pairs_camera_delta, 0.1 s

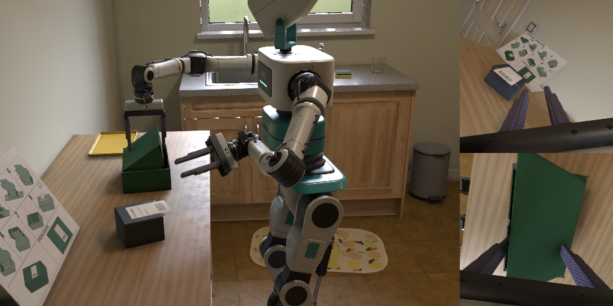R -297 -25 1866, 0 94 34, -99 6 -16, 108. L -145 45 1584, -84 28 -47, -43 -87 26, 35. Base. Camera 727, -2 -94 -35

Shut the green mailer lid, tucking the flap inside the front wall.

R: position x=+3 y=+14 z=+6 rotation rx=+0.6 ry=+1.0 rz=-2.7 grip=+18 | L: position x=+11 y=+16 z=-31 rotation rx=+14.0 ry=-10.8 rz=+3.8
